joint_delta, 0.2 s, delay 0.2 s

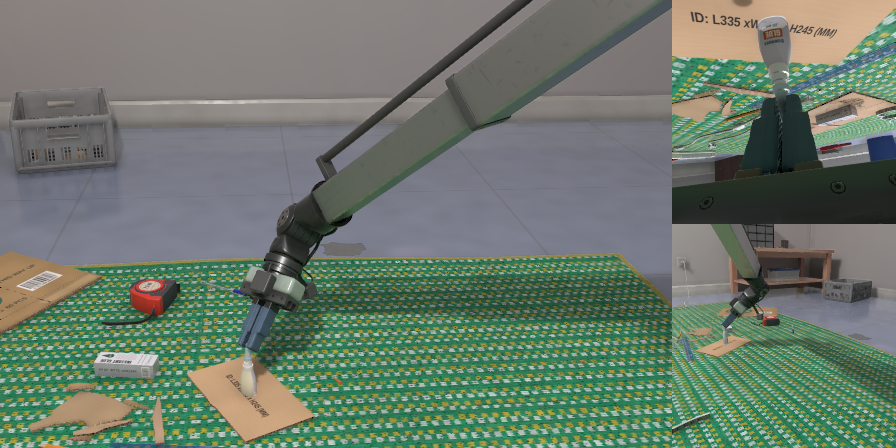R joints -38 50 325 327 45 -69 -126, 641 636 105, -52 44 -73, -65 -76 0, 7. Camera -558 672 806, 92 -14 -38, -14 -99 2

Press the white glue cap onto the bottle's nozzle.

R500501499499499500501498
